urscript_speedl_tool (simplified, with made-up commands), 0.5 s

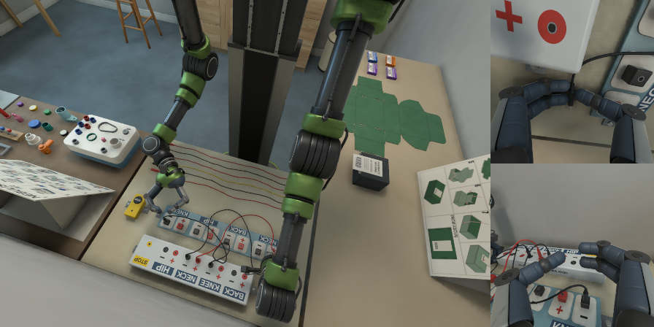R -206 671 227, -3 7 -100, -100 -3 3, 17, tips 0 -18 130, 12 17 131, -12 17 131. L 114 811 72, 0 100 0, 17 0 99, 7, tips 0 12 127, 12 -12 129, -12 -12 130. Base. Camera 810, 5 85 52, 100 -6 0

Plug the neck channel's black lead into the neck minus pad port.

right: speedl(in_tool([0.000, 0.000, 0.000, 0.00, 0.00, 0.00]), a=5)
right: rq_move(220)
right: set_thumb([0.000, 0.000, 0.000])
right: set_index([0.000, 0.000, 0.000])
right: set_middle([0.000, 0.000, 0.000])
left: speedl(in_tool([0.000, 0.001, 0.013, 0.00, -0.01, -0.09]), a=5)
left: rq_move(235)
left: set_thumb([0.000, 0.004, 0.003])
left: set_index([0.000, -0.002, 0.002])
left: set_middle([0.000, -0.003, 0.003])
set_base([0.000, 0.000, 0.000])
